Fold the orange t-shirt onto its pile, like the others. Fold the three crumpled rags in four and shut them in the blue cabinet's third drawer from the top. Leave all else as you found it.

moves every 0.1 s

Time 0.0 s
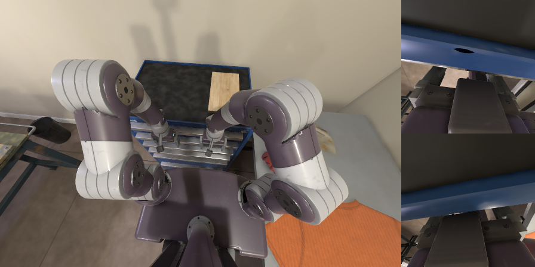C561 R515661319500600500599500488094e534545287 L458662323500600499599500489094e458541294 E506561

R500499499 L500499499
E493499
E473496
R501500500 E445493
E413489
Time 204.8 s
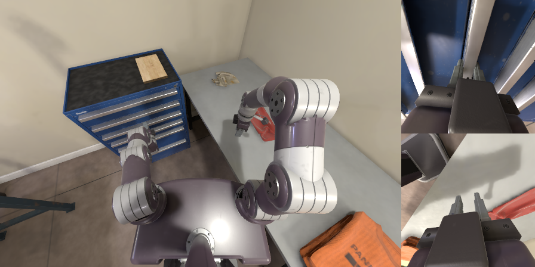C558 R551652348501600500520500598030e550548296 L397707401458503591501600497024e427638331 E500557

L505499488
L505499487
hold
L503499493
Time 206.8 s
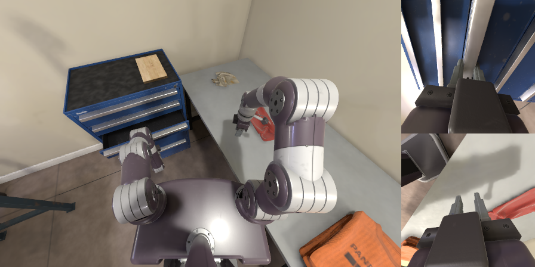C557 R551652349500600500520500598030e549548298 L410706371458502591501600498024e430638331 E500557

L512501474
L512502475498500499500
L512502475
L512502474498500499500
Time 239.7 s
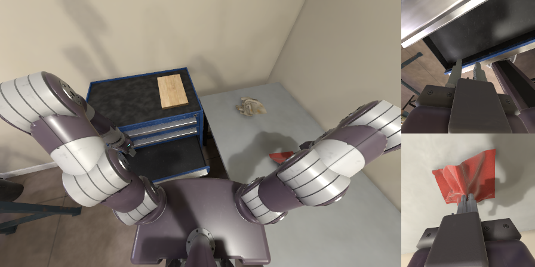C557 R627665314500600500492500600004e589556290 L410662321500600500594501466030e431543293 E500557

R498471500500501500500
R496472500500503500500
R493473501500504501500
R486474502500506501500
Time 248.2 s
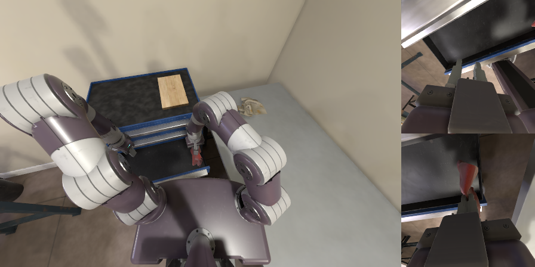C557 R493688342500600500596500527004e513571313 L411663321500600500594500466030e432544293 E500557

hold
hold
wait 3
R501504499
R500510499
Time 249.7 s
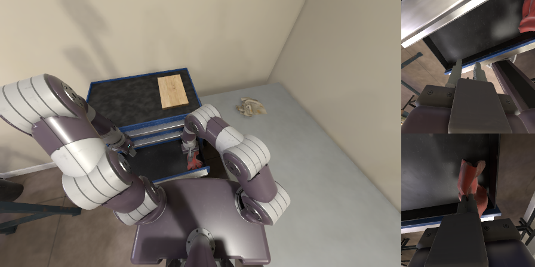C557 R484705340501600500596499527004e504586316 L411663321500600500594500466030e432544293 E500557

R482516494501500499500
R482517494501500499500
R483517494501500498500
R483516494
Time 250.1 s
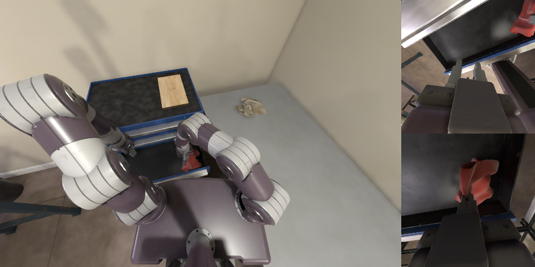C557 R476713337503600501596497527004e497594314 L411663321500600500594500466030e432544293 E500557

R482516494501500498500
R482516494501500498500
R483516495501500498500
R484517495501500497500
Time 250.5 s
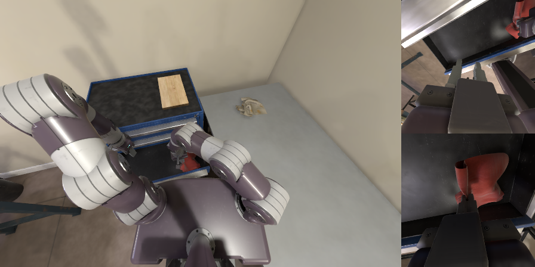C557 R468720335507600502596493527004e492604311 L411663321500600500594500466030e432544293 E500557

R483516495501500497500
R482515494501500497500
R482514494502500497500
R483512494502500496500
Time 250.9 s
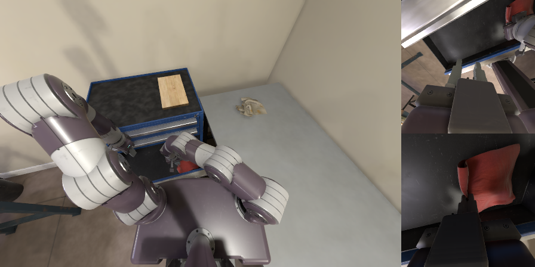C557 R461727333513599503596487526004e487615307 L411663321500600500594500466030e432544293 E500557

R486508496502500497500
R489505497501500498500
hold
R499500499
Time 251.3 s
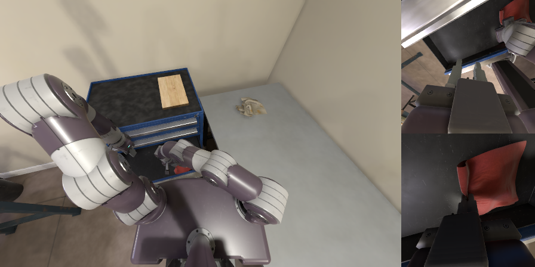C557 R456730332517598504595483526004e484621304 L411663321500600500594500466030e432544293 E500557

hold
hold
B499504500
B496514500
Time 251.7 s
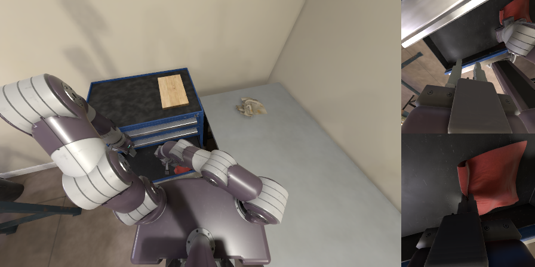C557 R455730332516599504595483526004e484621304 L410663321499600500594501466030e432544293 E500557

B492529500
B488542500
B486551500
B485554500
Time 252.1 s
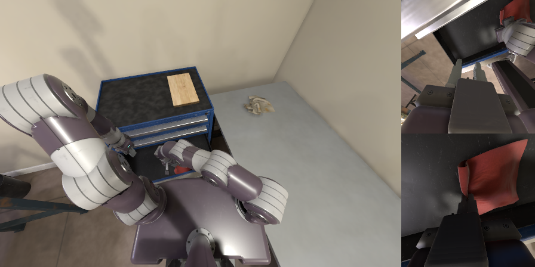C557 R456730332516599505595483526004e487621305 L411663321500600501594500466030e435544294 E500557

B486551500
R502499500 B488543500
B492531500
B496516500
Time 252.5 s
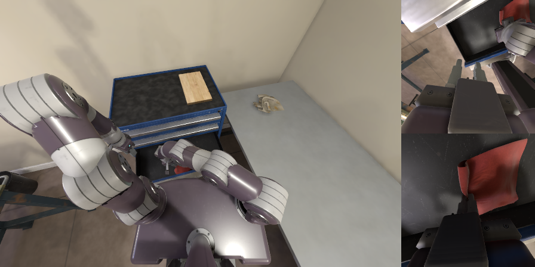C557 R457730332517598505595483526004e487621305 L412663322500600501594500466030e435544294 E500557

hold
hold
hold
hold
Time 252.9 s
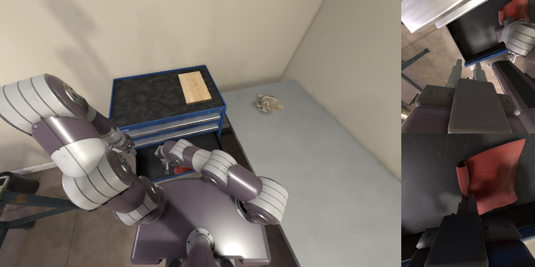C557 R455730332516599504595483526004e484621304 L411662321499600500594501466030e431544293 E500557

hold
hold
hold
hold
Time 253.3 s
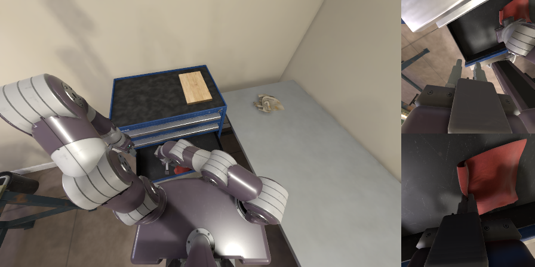C557 R456730332516599504595483526004e484621304 L411663321500600500594500466030e432544293 E500557

hold
hold
R500498499 L501498499
R501494499e500496500 L501494499e499495500
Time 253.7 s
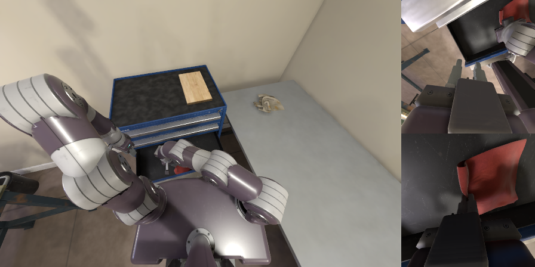C557 R456730332516599504595483526004e484621304 L411662321500600500594500466030e432544293 E500557

R501488499e500489500 L501487499e499489501
R501481500e500482500 L501481499e499482501
R501475499e500477500 L501475499e501478499
R501472499e500473500 L501472499e502476497
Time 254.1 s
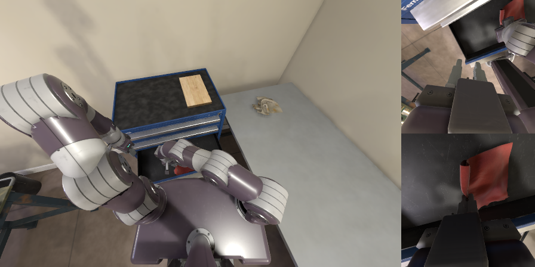C557 R456729332516599504595483526004e484621304 L411662321500600500594500466030e433545292 E500557

R501474499e500476500 L501475499e500477499
R500476500e500478500 L501476499e499478501
R500476500e500478500 L501476499e499477500
R501476499e500477500 L501475499e500477500
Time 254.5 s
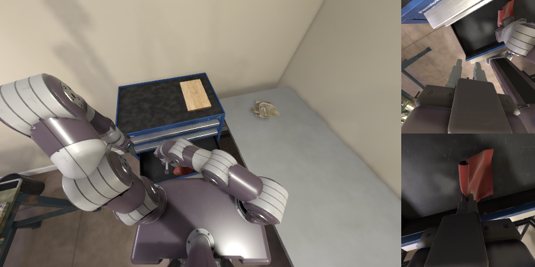C557 R456728332516599504595483526004e484621304 L411661321500600500594500466030e433545292 E500557

R501477499e500478500 L501477499e499478500
R501478499e500479500 L501478499e499479501
R501477499e500479500 L501477499e499479501
R501478499e500480500 L501478499e499479501
